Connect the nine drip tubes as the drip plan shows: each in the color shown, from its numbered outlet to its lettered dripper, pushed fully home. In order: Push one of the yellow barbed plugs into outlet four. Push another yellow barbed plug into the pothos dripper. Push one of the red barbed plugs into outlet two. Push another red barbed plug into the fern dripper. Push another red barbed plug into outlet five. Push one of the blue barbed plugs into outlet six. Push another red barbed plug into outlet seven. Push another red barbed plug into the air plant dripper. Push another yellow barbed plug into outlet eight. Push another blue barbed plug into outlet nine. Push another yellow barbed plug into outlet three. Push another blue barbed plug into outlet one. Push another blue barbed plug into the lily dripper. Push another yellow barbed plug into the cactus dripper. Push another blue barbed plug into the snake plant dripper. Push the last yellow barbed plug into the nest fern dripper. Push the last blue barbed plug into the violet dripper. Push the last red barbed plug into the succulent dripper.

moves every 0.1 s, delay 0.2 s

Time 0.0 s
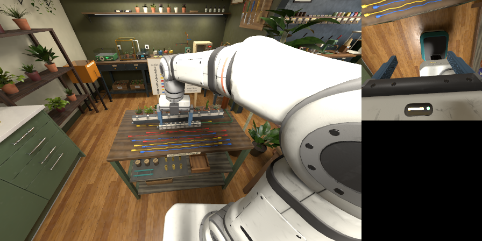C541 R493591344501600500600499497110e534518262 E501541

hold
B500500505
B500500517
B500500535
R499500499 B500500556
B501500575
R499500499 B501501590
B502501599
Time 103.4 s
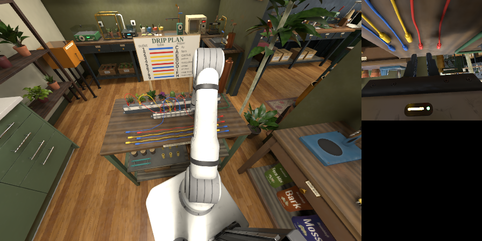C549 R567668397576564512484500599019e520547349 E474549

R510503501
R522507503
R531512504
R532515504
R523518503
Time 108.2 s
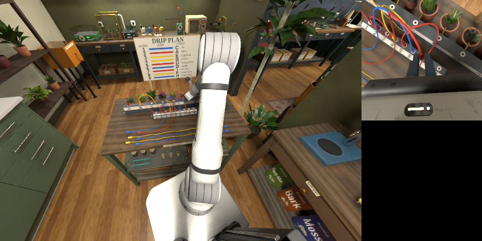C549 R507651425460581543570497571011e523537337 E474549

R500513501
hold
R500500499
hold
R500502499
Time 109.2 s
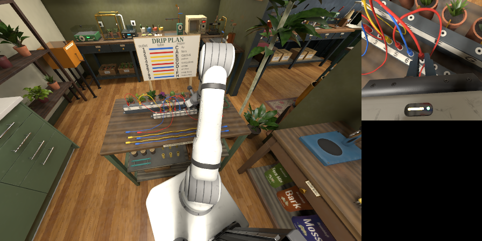C549 R506663426456577547573500568011e524543344 E474549

R500513500
R500507500
hold
R500503500
hold
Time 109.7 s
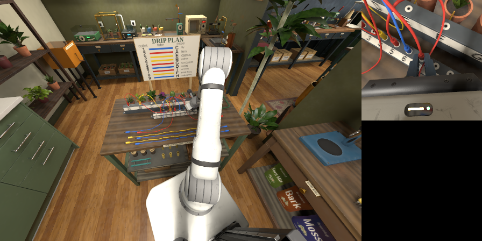C549 R506668426456576547573500568011e525546347 E474549

hold
R500509500
R500514500
R500516500
R500517500
R500513500
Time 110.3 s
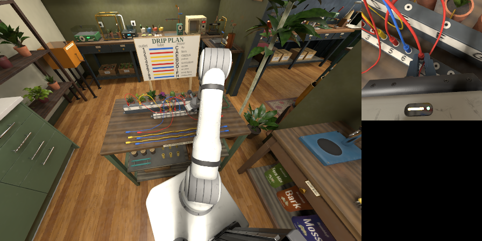C549 R506671426455575548573500568011e525547349 E474549

hold
R500508500
R500503500
R500502500
hold
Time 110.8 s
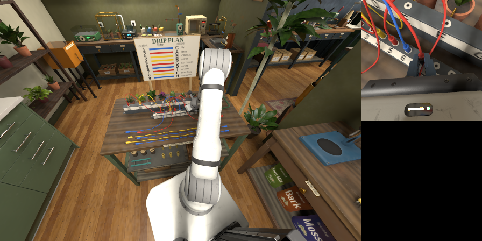C549 R506670426455576548573500568011e525547348 E474549

hold
R500502500500500500510
R500502500500500500509
hold
hold
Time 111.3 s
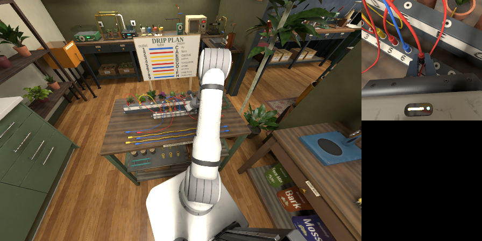C549 R506670426456576547573500568021e525547348 E474549

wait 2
R505491495
R509480491499501500500
R511470487495505502500
R508468487491509504500
R504467488488512506500
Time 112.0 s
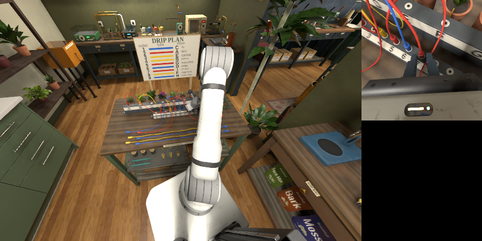C549 R508666423456577547574501568020e526542343 E474549

R499467490487513506500
R495466491486514506500
R491467492486514507500
R488469491487514507500
R485471490487513507500
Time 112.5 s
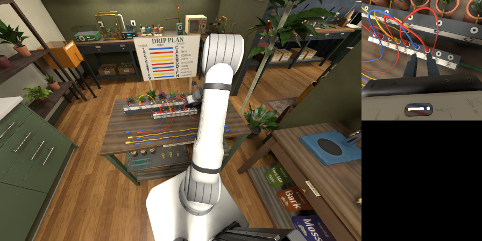C549 R509649418458582540586521547020e523532330 E474549

R481473488487513507500
R478476487486513507500
R476480485486514507500
R474483483487514507500
R473487482487513506500
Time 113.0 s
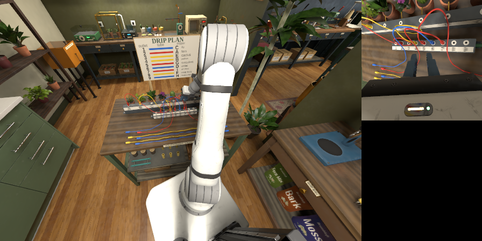C549 R500635412456585531590539520020e519526321 E474549

R472490482487513507500
R472493482486513507500
R471495481486514507500
R470496481487513506500
R470497481487513507500
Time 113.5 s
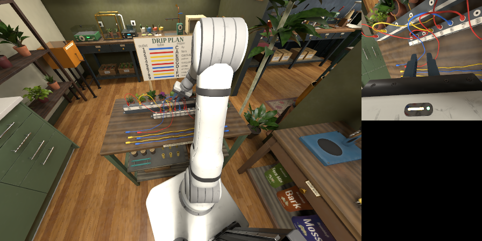C549 R486629403453585522586550488020e514523315 E474549

R471499481487513507500
R471500481487514507500
R471502481487513507500
R471503481487513507500
R472506482487513507500
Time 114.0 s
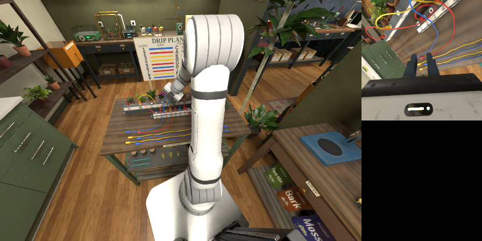C549 R471629394448584515573553456020e510522311 E474549

R472507482487513506500
R472510482487513506500
R473512483487513507500
R475516484487514507500
R476519485487514507500
